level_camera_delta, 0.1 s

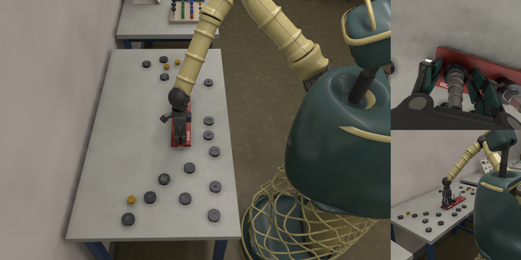R -60 1119 902, 0 100 0, -2 0 100, 66. Base. Camera 1153, 0 77 64, 100 -1 0

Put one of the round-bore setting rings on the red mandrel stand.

R500487500500500500500 B500500500
